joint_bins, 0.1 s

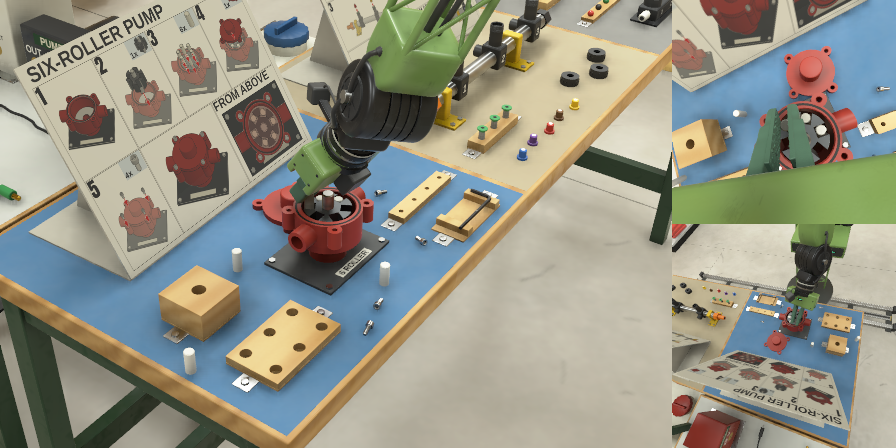R joints -10 31 126 -134 16 -30, 807 77 89, 58 -10 -81, -17 -99 0, 11. Torso joints 586. Camera 178 902 795, 46 -66 -59, -82 -58 1

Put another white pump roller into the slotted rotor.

128 128 128 127 128 129 16 128
